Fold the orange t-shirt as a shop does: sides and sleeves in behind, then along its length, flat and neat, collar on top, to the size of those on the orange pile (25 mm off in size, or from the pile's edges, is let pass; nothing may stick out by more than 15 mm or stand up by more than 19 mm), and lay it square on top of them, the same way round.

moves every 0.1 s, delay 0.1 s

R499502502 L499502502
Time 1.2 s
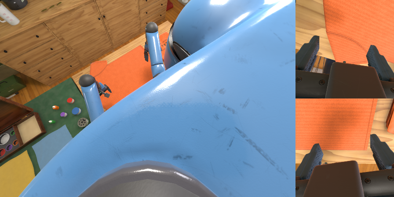C571 R505677398500600500566500575094e515642326 L419684316500600500566500575094e439642244 E451572

E509497
L500502502 E530472
E555440
E571417
E569418
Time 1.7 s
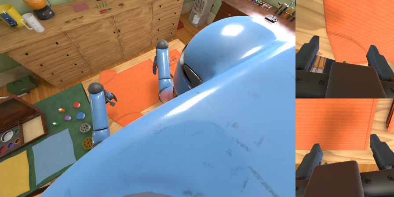C563 R528680393500600500576500565094e528645319 L432686324500600500576500565094e441645249 E459563

E548442
hold
hold
hold
hold
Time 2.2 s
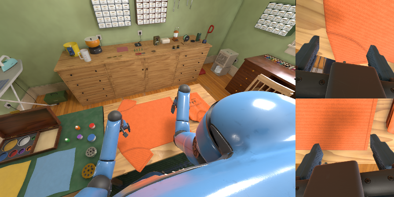C548 R561684380500600500588500548094e545650308 L452691332500600500588500547094e446650258 E471549

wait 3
B499497499
B498492496
R502503502 B496485492
B494478489
B493471486
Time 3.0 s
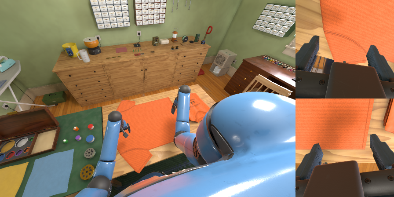C548 R562684380501600500588499547094e547650308 L453691332501600500588499547094e447650258 E471549

B492466484
B490463482
B489460480
B488458479
B488456478
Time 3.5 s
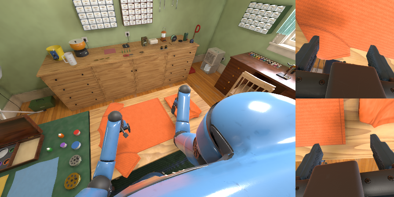C548 R561685380500600500588500547094e545650308 L452691332500600500588500547094e445650257 E471549

B488456478
B489457479
B489460480
B490463482
B492467484
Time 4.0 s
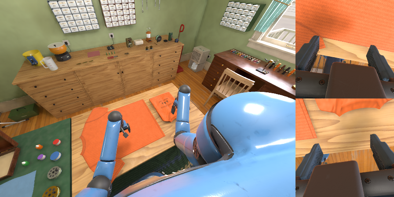C548 R561685380500600500588500547094e544650308 L452691332500600500588500547094e445650257 E471549

B493473486
B494479489
B496485493
B498491496
hold
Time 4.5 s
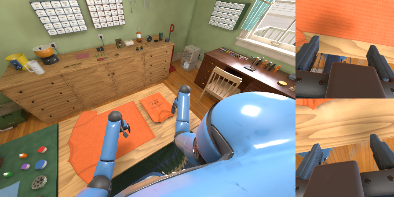C548 R561685380500600500588500547094e544650308 L452691332500600500588500547094e444650258 E471549

hold
hold
hold
hold
hold
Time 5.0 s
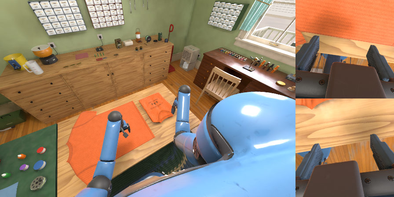C548 R561684380500600500588500547094e545650308 L453691332500600500588500547094e446650258 E471549

R496505499500503500500 L498504496501500501500
R491508496500506500495 L493507490502500501497
R487510494500508500500 L490509485503500501500
R484511494500509500492 L489510482503500502494
R483513492500510500500 L489512479504500503500
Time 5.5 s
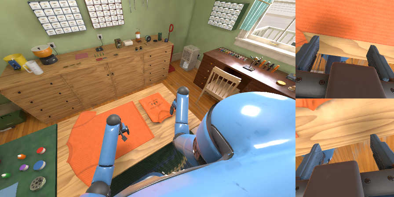C548 R558687378500600500592500540094e543651305 L450693328499600503588499547092e444652251 E471549

R482515491500512500496 L488514477505500503497
R479517490500514500500 L486515474505500503500
R477518489500515500495 L485515472505500503496
R476519488500516501500 L484516470505500503500
R475520487500517501495 L483517468506500503496
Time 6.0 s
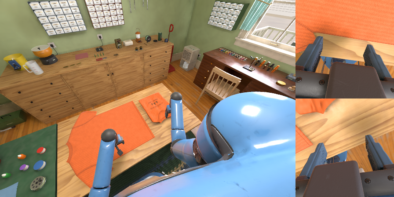C548 R546695372501600500599499517077e539654297 L442699313493599513588500547081e443657231 E471549

R473520486500517500500 L482518466506500504500
R473521486500517500495 L482518466506500504496
R473521486499517501500 L482518466507500504500
R473521486499518501495 L482518465507500504496
R473521487500518500500 L482517466506500504500
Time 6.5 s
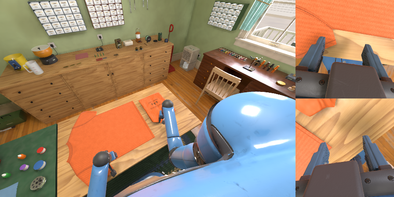C548 R532705363500600500599500484067e537656288 L433708294487596525588500547073e444656204 E471549

R474520487500517500496 L483516467506500504497
R476519488500516501500 L484516468506500504500
R477519488500515501497 L484515470506500504500
R478518489500514501500 L485514473505499503500
R480516491500513500497 L487513475504499503495
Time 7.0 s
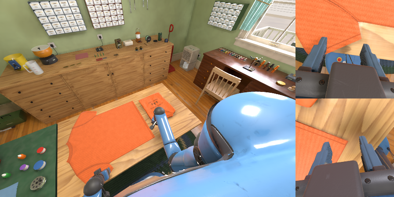C548 R518715355500600500588500453055e535657281 L423716276481591536588500547066e453649182 E471549

R483515492500511500500 L489512478504500503500
R485513493500509501500 L490511481504500502500
R487511494500508501500 L491509484503500502500
R490509496500506500500 L493507488502500502500
R494506499500503500500 L496505494
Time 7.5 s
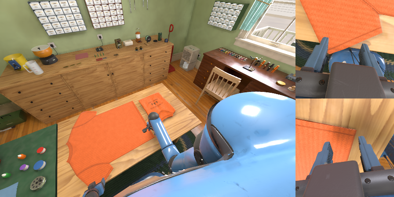C548 R508721350500600500577500436052e535657279 L417721263477587543588500547061e470643179 E471549

R498503501500501500497
R499502501499500500497
R499502501499500500497
hold
hold
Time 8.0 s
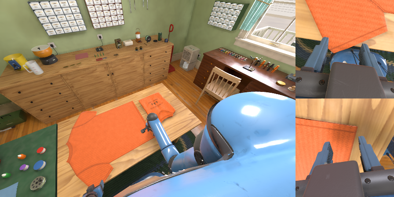C548 R507722349500600500575499434052e535657279 L416722261476587544588500547061e474642181 E471549

hold
R500503502
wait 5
R500504502 L501503502
R499504503 L501503503
hold
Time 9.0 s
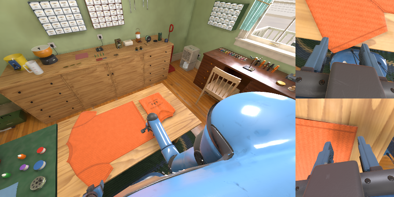C548 R507722349500600500575499434049e535657279 L416722261476587544588500547061e474643181 E471549

L501502502
R500503501
hold
R500504502 L501503502
R500507502 L500505504
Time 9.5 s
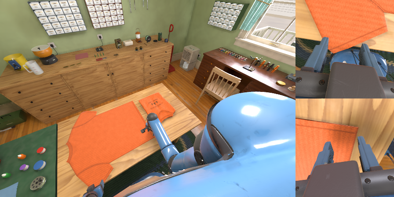C548 R507723350500600500575499434049e534657280 L416723261476587544588500547061e474643181 E471549

R499510502 L498508505
R498513502 L497511506
R498514503 L497512507
R499515503 L497513506
R498516503 L496514506
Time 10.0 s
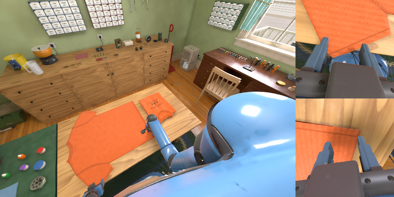C548 R506728350500600500575499434049e534657281 L415727264476587544588500547061e472645183 E471549

R498517503 L496514507
R499516503 L497513506
R499514503 L497512506
R499512502 L498510505
R498510502 L498508504
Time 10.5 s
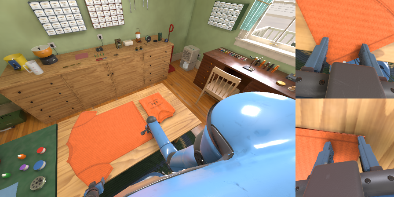C548 R506735351500600500575499434049e533657283 L412734266476587544588500547061e469647187 E471549

R499508502 L499506503
L500504503500500500497
L501503502500500500496
R500505502500500500500 L501503502500500500509
hold
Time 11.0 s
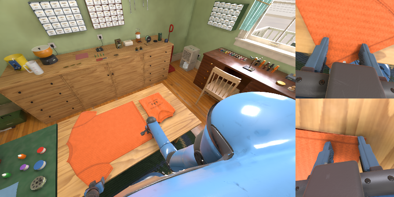C548 R505737351500600500575500434049e533657284 L412735267476586544588500547057e468648189 E471549

hold
hold
R500505501 L500504502
R500506501 L500505502
hold
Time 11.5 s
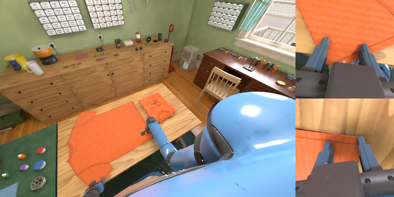C548 R505737351500600500575500434049e533657284 L412735267476586545588500547060e468648189 E471549

hold
hold
hold
R500506502499500500495 L501505502499500500492
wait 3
R500506501
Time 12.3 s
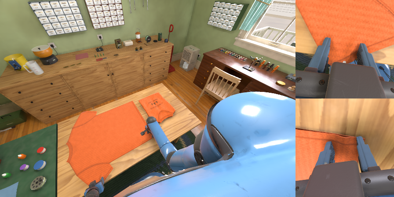C548 R505737352500600500575500434044e533657284 L412735267476586545588500547052e468648189 E471549

hold
R500506501500500500494 L500505501499500500494
hold
hold
hold
R500506501499500500494 L501505501499500500493
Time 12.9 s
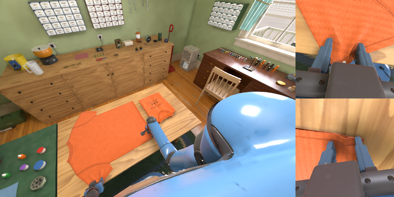C548 R505737352500600500575500434038e533657284 L411735267476586544588500547046e467648189 E471549

hold
hold
hold
R500506501500500500494 L501505501499500500493
hold
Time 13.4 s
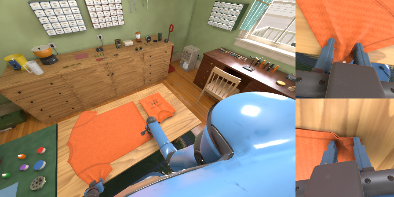C548 R505737352500600500575500434027e533657284 L412735267476586544588500547034e467648189 E471549

hold
hold
R500506501499500500494 L500505501499500499493
hold
hold
hold
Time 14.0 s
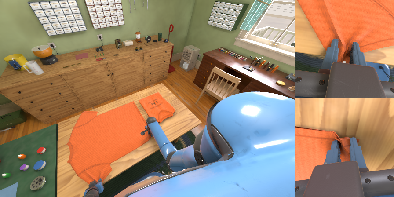C548 R505737352500600500575500434022e533657284 L411735267476587544588500547026e468648189 E471549

R500506501499500500494 L501504501500500500493
hold
hold
hold
R500506500500500500494 L501504501499500500493
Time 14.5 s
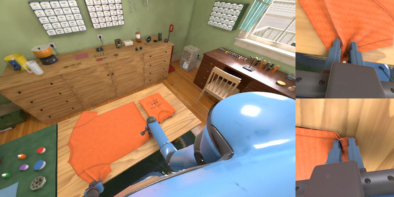C548 R505737352500600500575500434016e533657284 L412735267476586545588500547019e468648189 E471549

hold
hold
hold
R500506500499500500496 L501504501499500500495
hold
hold
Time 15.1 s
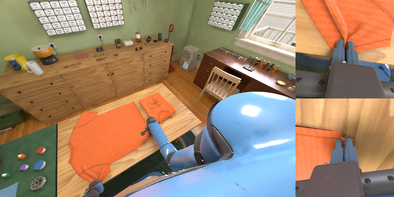C548 R505737351499600501575501434006e533657284 L412735267476586544588500547007e468648189 E471549

hold
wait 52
R501503498 L502502499498500499500
R503500496 L504499496497500498500
R504498495499500499495 L505496494497500498500
R505496493 L505494492496500498500
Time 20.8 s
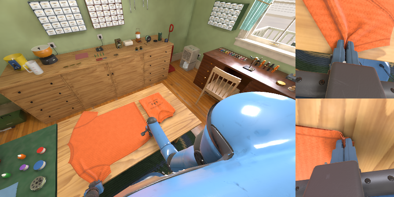C548 R506736349500600500575500434005e534657282 L413734265477588542588500547007e468648188 E471549

R506496491500501500500 L506495490495500498500
R507498489 L508497488494500497500
R507499488500502500500 L509498487493500496500
R507499487500502500500 L509498486493500496500
R508500486500502500500 L510499484492500496500
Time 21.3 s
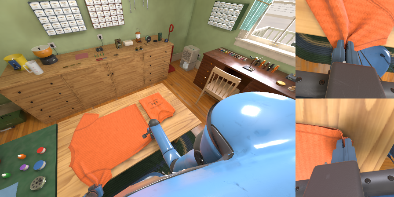C548 R510733343500600500573500432003e536658275 L416731258483593532588500547007e471646186 E471549

R509501485500502500500 L510499483492500496500
R509501484500502500500 L511500483492500496500
R509500484500502500500 L511500483492500496500
R509501485499502500500 L510500483493500496500
R508502486499502500500 L510501484493500496500
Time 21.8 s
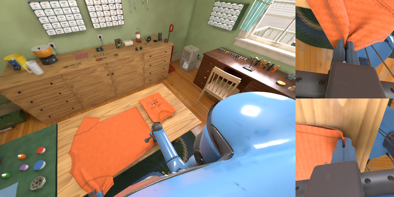C548 R515732334500600500571500429003e540657265 L422729248490598518588500547007e473644183 E471549

R508502487 L509501486493500496500
R507502489500501500500 L507501488494500497500
R505502491500502500500 L506502491496500498500
R504502493 L506502493497500498500
L504502496
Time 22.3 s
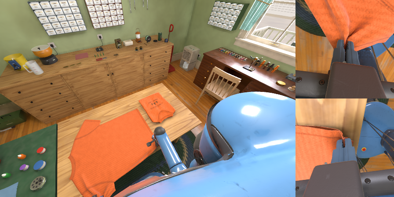C548 R518731327500600500569500427003e543656257 L426729240495600509588500547007e475643182 E471549

R501503500
hold
R500502501 L500501502
hold
hold
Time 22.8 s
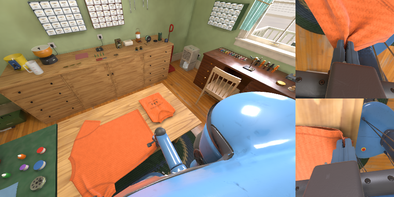C548 R519731326500600500569500427003e543656256 L427729239496600508588500547007e476642182 E471549

hold
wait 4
R500501502 L500498503
R500499502500501500500 L499494505
R499498503500502500500 L497491506
R499498503500502499500 L496490508
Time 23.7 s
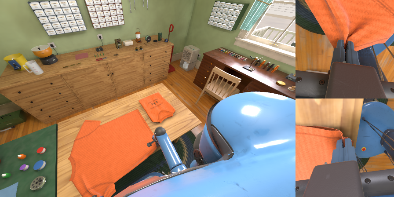C548 R519730326500600500568500427003e543656256 L426727241496600508588500547007e475643182 E471549

R499497504500502499500 L496489510
R499496504500502500500 L495487511
R498496505500502500500 L495486512
R498495506500502500500 L494485514
R498495506500503500500 L493484515
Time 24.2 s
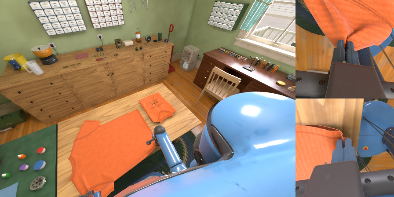C548 R518727328500600500565500424003e543656257 L423719246496600508588500547007e472644183 E471549

R498495506500503500500 L491484517
R497494507499503500500 L490484519
R497494508499504499500 L489483522499500500500
R496493509498505499500 L487481525
R496492510497505499500 L486479527
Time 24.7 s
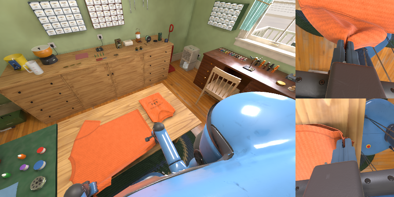C548 R517723331501600499560499420003e542657260 L418708256496600507588500547007e465649188 E471549

R495493511497505498500 L485480530499500499500
R495494512497505498500 L483482532
R495495512497505498500 L483487532
R494497512497506498500 L483492531499500499500
R494500511496506497500 L484498530497500499500
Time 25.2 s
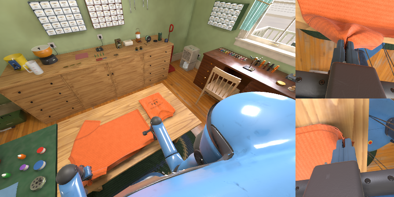C548 R514718337504600493552492415003e539658268 L409698272497600506588500547007e453656204 E471549

R495502511495505497500 L485503529496500498500
R495504511495504496500 L485507528495500497500
R495504511495504496500 L485509527494500497500
R495505510495505497500 L486510526495500497500
R495505510495505497500 L487511524495500497500
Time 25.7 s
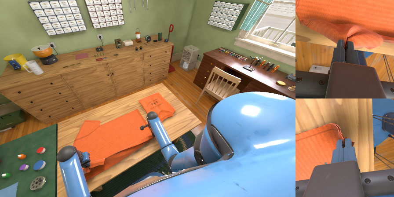C548 R511718342509598484543481412003e534657280 L401700287501600497588500547007e441658224 E471549

R496505509496504497500 L489511521494500497500
R496505508496503497500 L490512520493500497500
R497507507496503497500 L491514518492500496500
R497508507497503497500 L491515516492500495500
R497509506497503497500 L492516515492500496500
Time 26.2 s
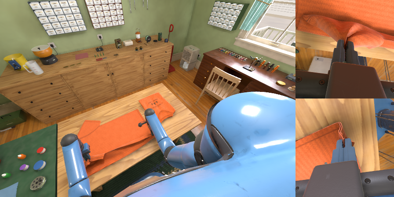C548 R509721346513596475535472411003e530656290 L396706297509598483588500547007e431655241 E471549

R497509505497502497500 L493517514492500496500
R497509505497502498500 L494517512493500496500
R497510505497502498500 L494517511494500497500
R498509505498502498500 L495517510495500497500
R498509504498502499500 L495516510495500497500
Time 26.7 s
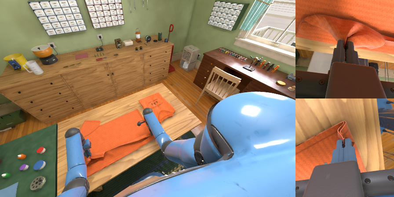C548 R508724347517594469530465411003e527654297 L392714303516594470588500547007e422648255 E471549

R499508504498501499500 L495514509496500498500
R499507504 L496513508497500498500
R499505503499501499500 L497509506498500499500
hold
R499503502500500500500
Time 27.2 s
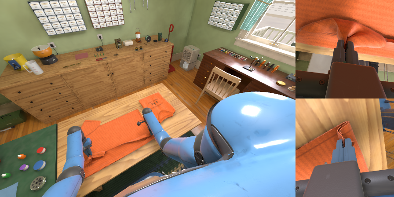C548 R508727348518593467528463411003e526652300 L391719306519591464588500547007e417641265 E471549

hold
L499504503
R500503502
hold
hold
hold
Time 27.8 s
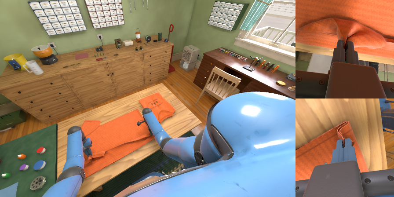C548 R508727348518593467528463411003e526652300 L391719306519591464588500547007e417642265 E471549

R500503501
R500503500 L500503501 B502500500
R501503499 L501503499 B504500500
R502503498 L501504499 B505500500
R502503497 L501504498 B506500500
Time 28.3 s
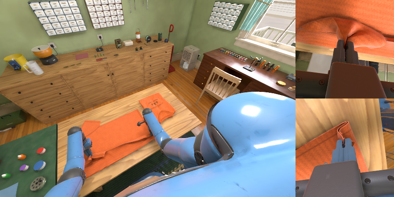C548 R508727347518593467528463411003e526653299 L392719305519591464588500547007e417643264 E471549

R503503495 L502504496 B508500500
R504503493 L503503494 B510500500
R505503492 L504503493 B511500500
R506503492 L505503492 B512500500
R506503490 L506503491 B513500500
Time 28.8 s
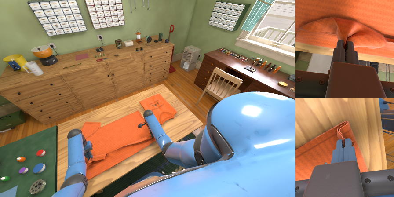C548 R511727342518593467528463411003e529654294 L394719300519592464588500547007e421646258 E471549

R506503489 L506503490 B515500500
R507503489 L506503489 B515500500
R508503489 L507503489 B515500500
R507503488 L507503489 B516500500
R508502487 L507503488 B516500500
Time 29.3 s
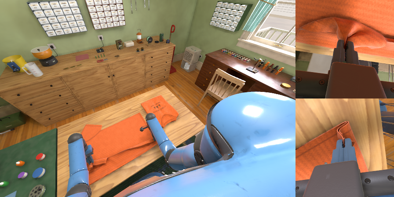C548 R515727335518593467528463411003e532656286 L398719293519592465588500547007e425651250 E471549

R508502488 L507503488 B516500500
R507503489 L507502488 B515500500
R507503488 L507502488 B516500500
R508503487 L508502488 B517500500
R508502487 L508502488 B516500500
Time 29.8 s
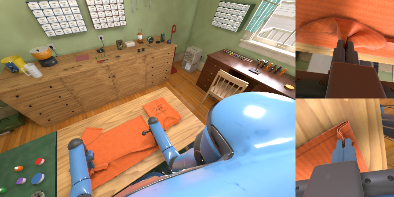C548 R520727326518593467528463411003e537658275 L403719283519591464588500547007e432654239 E471549

R508501488 L507502488 B513500500
R507501489 L506501489 B511500500
R506501490 L506500490 B510500500
R505502492 L506501491 B508500500
R504502494 L504502494 B507500500
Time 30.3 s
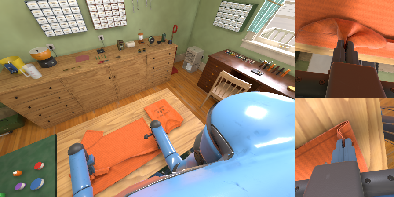C548 R524727319518593467528463411003e541658266 L407719276519591464588500547007e436656231 E471549

R503502495 L503502496 B506500500
R502502497 L502501498 B505500500
R502502499 L501501499
hold
hold
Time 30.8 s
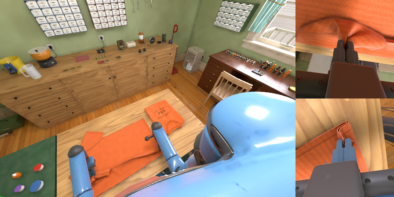C549 R525727315518593467528463411003e542658262 L409719273519591464588500547007e439657227 E471549

hold
hold
hold
L500502502
hold
